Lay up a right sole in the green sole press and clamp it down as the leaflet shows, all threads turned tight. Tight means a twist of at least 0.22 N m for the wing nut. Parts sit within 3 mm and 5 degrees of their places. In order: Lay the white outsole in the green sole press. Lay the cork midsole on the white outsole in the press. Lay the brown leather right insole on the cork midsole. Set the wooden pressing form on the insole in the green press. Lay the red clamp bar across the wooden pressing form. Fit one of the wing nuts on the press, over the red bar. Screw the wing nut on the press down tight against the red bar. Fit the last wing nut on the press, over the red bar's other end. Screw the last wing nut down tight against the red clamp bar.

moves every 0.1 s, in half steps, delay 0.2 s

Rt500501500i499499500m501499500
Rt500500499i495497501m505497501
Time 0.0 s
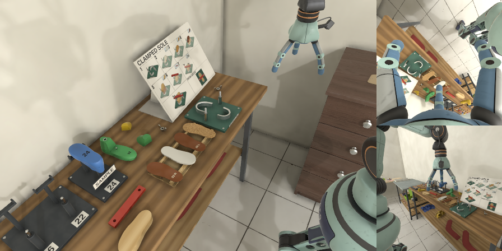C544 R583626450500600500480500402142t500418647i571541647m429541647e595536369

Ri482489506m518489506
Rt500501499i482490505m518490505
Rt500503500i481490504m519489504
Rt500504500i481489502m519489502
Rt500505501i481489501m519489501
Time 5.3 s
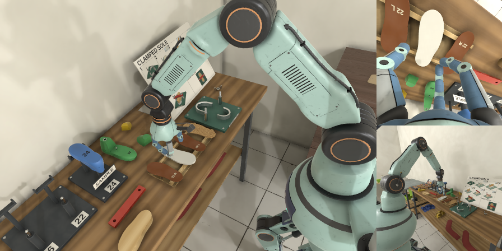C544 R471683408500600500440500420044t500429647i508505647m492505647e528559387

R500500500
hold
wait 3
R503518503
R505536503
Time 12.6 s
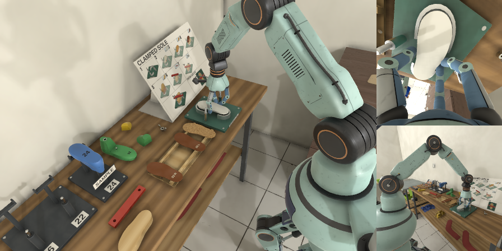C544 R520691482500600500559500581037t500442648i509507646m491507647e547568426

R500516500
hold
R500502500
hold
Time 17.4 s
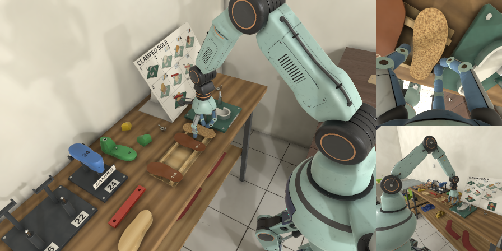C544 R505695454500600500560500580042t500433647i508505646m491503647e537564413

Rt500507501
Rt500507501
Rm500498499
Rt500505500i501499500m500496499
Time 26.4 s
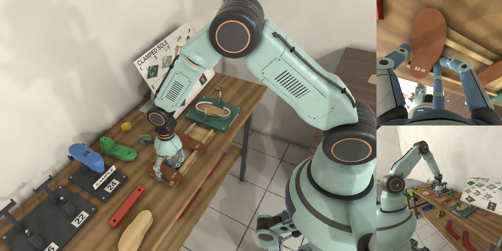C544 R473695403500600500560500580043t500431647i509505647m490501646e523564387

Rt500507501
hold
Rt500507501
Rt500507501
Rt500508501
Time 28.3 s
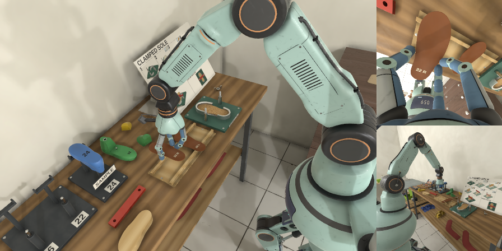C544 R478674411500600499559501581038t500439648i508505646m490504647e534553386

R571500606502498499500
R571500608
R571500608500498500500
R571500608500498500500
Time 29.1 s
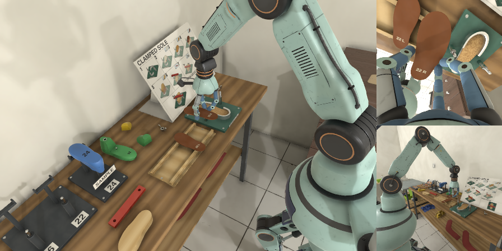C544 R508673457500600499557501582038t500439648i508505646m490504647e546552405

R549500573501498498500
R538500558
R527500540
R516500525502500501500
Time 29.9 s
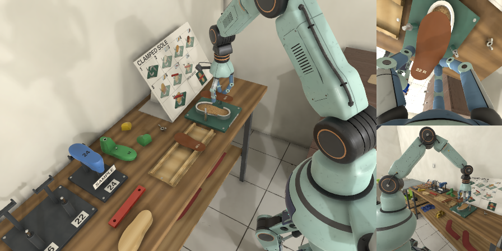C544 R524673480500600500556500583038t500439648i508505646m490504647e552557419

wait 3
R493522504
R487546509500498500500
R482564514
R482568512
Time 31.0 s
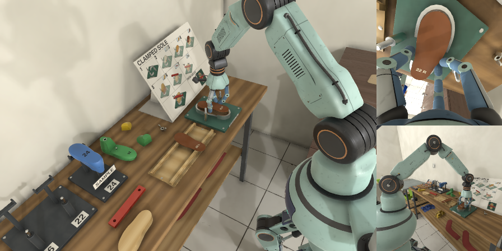C544 R520689483500600500555500584038t500439648i508505646m490504647e547567426

R500510500
hold
hold
hold
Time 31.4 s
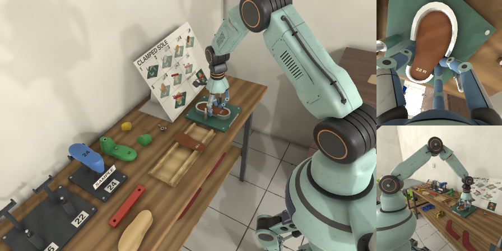C544 R520693483500600500555500584038t500439648i508505646m490503647e546570428

Rt500494499i500500501
hold
Rt500494499
Rt500495499m501497499
Rt500497500m500497499
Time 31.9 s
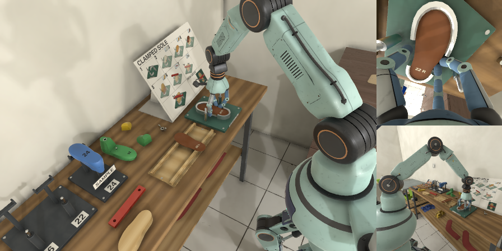C544 R520693483500600500555500584041t500434647i508505647m490502647e546570428

hold
Rt500499500
Rt500498500
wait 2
R500478500t500497500
R501450502
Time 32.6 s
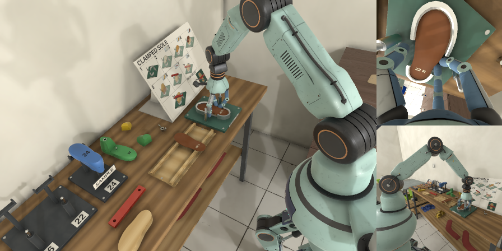C544 R520693483500600500555500584045t500429647i508505647m490502647e546570428

R501420502
R499404498t500501500
R484406473500492500500t500503500m500499500
R467422444498482499500t500505500
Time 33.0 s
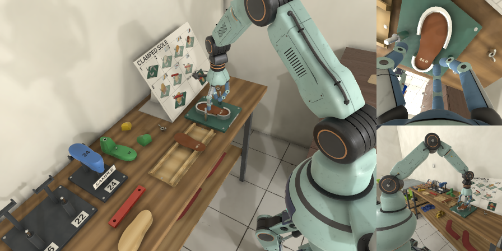C544 R520681483500600500555500584047t500426646i508505647m490499646e549565424

R450456416498472499500
R441488402500466500500t500503500
R436504392500464500500
R436506390498464499500
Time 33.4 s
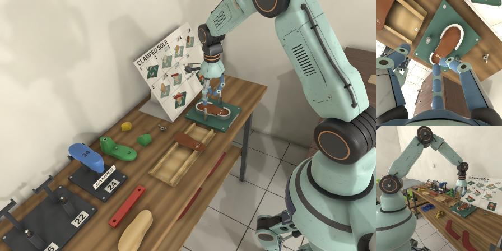C544 R512667469500600500541500591043t500431647i508505647m489499646e550554412

R438504390498464499500
R438504392498466499500
R436506392498464499500
R436506392499464502500
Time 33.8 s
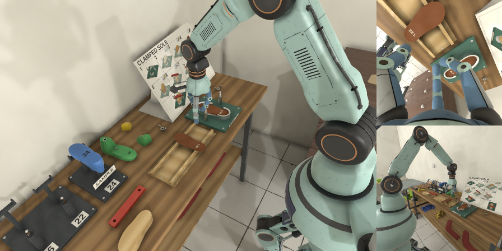C544 R498668446500600501515499599043t500432647i508505647m489499646e546550400

R438506392499464502500
R438504390498464499500
R438506392498464499500
R436506392498464501500
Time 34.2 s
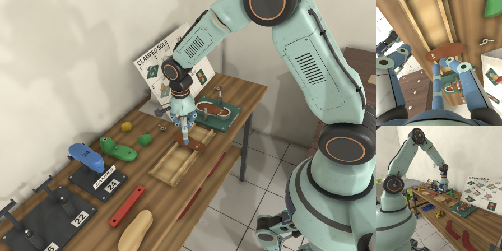C544 R483670419501600501484499599043t500432647i508505647m489499646e540550388

R436506392498466501500
R438504392498464501500
R438504392500464500500
R436506390500464500500
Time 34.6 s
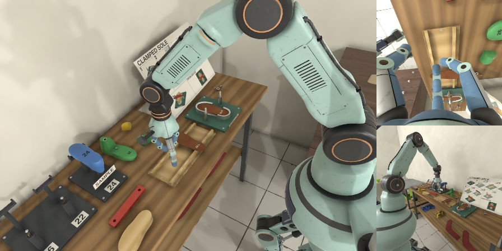C544 R469671396500600500459500591043t500432647i508505647m489499646e533552380

R436506390498464501500
R438506392498464501500
R438506392498464501500
R439508395498466501500
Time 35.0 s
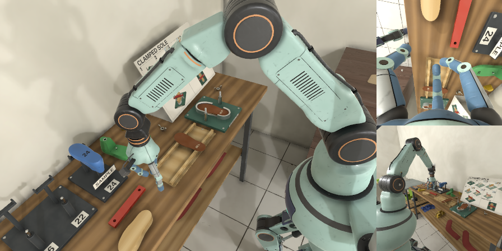C544 R457672375500600501438500578043t500432647i508505647m489499646e527556373

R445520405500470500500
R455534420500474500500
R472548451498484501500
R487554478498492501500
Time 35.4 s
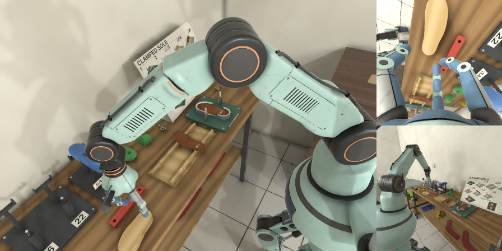C544 R445675353501600501421500561043t500432647i508505647m489499646e518565363

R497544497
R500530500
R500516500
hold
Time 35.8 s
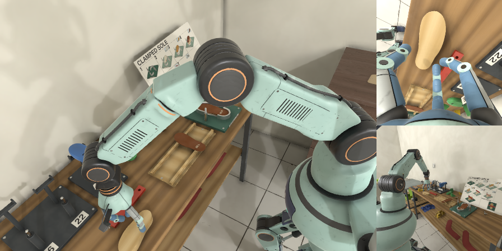C544 R442685348500600500418500557043t500432647i508505647m489499646e513573359

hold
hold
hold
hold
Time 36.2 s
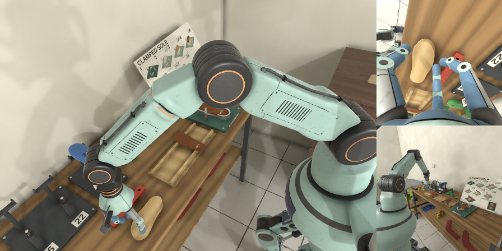C544 R442686348500600500418500557043t500432647i508505647m489499646e512574359

hold
R511498522
R522498541
R528498551
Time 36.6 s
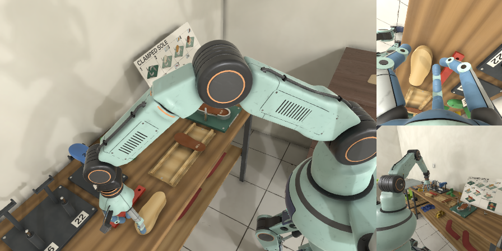C544 R442686348500600500418500557043t500432647i508505647m489499646e512574359

R526500548
R521500539502500501500
R514500524
R507498512
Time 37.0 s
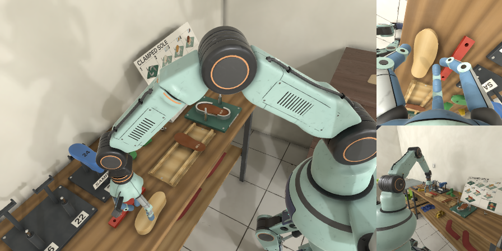C544 R448686359500600500418500557043t500432647i508505647m489499646e515570364

hold
hold
hold
hold
hold
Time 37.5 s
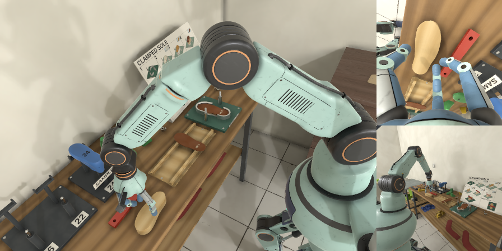C544 R449686361500600501418499557043t500432647i508505647m489499646e516568366

hold
R504518509
R510534517
R511540520
R509536515498498499500
R507528506
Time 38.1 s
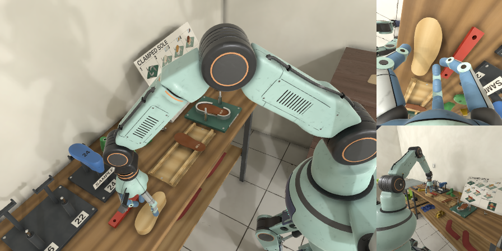C544 R450689363500600500418500557043t500432647i508505647m489499646e515570366

R502520501500500500500
Rt500499501
hold
Rt500499501
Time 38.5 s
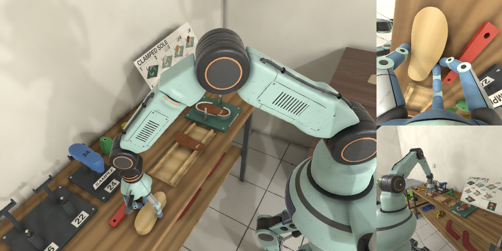C544 R451696365500600500417500556043t500432646i508505647m490499646e513572367

Rt500501500
Rt500512502
Rt500513502
Rt500513502
Rt500513501
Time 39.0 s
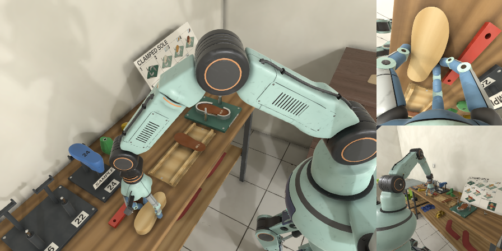C544 R451696365500600500417500556040t500436648i508505647m489501647e513573367

R500502500t500513501
Rt500513501i501500500
Rt500514500i501499499
Rt500514500i502498499
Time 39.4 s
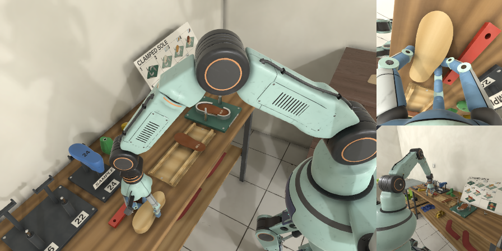C544 R451696365500600500417500556038t500440649i508506647m489504648e513572367

hold
hold
R500478500
R500450500
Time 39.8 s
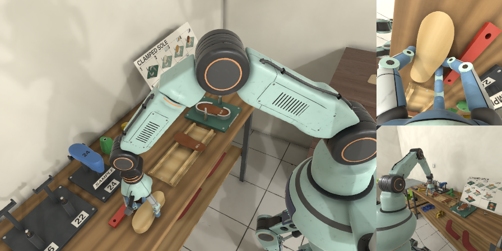C544 R451696365500600500417500556038t500443649i509507647m489505648e513572367

R501420502
R506402510500504500500
R523410537500514500500
R542432567500526500500
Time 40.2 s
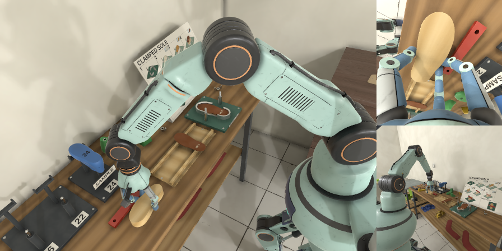C544 R451683365500600500417500557038t500443649i510507647m489506648e517567367

R555464589501534498500
R561490599499538498500
R561500603500540500500
R565500604500540500500
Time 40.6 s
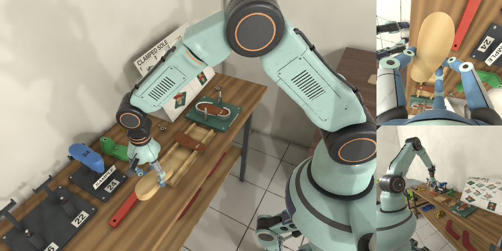C544 R461671380500600500431500572038t500443649i510507647m489506648e528556373

R566498602501540498500
R565498604501540498500
R562500601501540498500
R563500604502540499500
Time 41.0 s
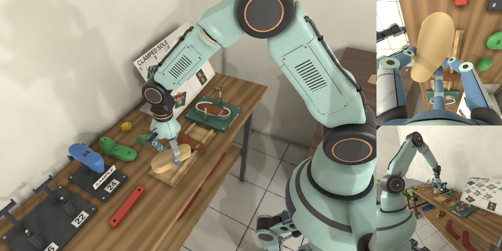C544 R477671406500600499459501591038t500443649i510508647m489506648e537550384

R565500604502540499500
R564498602500538500500
R563500604500538500500
R564500602502540499500
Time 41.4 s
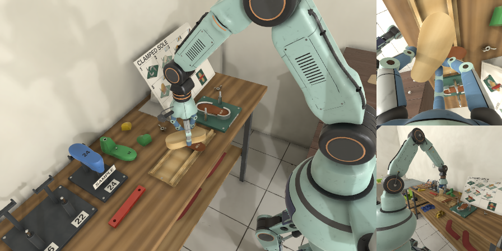C544 R489671425500600499484501599038t500443649i510508647m489506648e541549390

R564500602502540499500
R565500604501540498500
R564500602500538500500
R564500602502538501500
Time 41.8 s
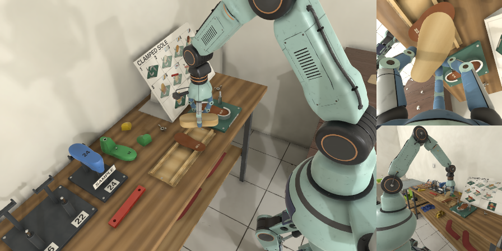C544 R503671448500600499513501599038t500443649i510508647m489506648e545550400

R558498594502536499500
R551500582501532498500
R542500567500526500500
R534500552502520501500
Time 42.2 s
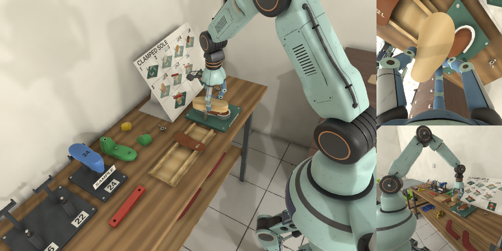C544 R516671469500600499541501591038t500443649i510508647m489506648e550553410

R523498537502514499500
R514498524501510498500
R507500512
hold
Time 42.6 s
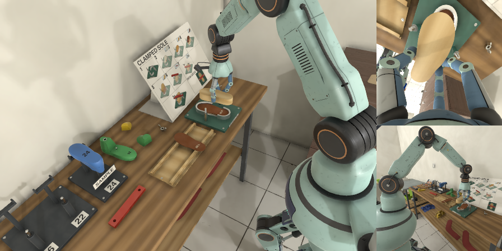C544 R522671479500600500553500585038t500443649i510508647m489506648e552556417

hold
hold
hold
hold
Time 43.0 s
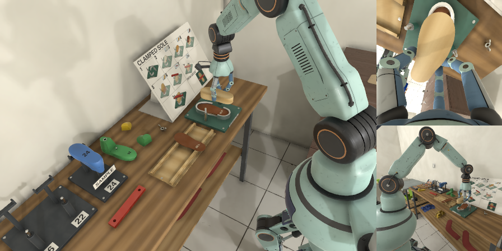C544 R523672480500600500554500584038t500443649i510508647m489506648e553557418

hold
R493516502
R486536507
R483550510
R483556510
R490550506501498502500
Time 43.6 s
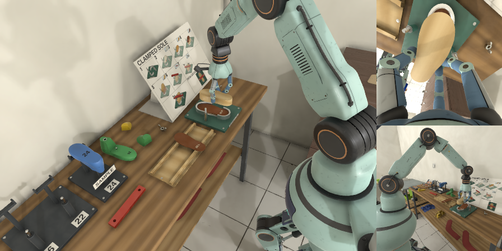C544 R522675481500600500554500584038t500443649i510508647m489506648e551559420

R498540501
R500528500
R500518500
hold
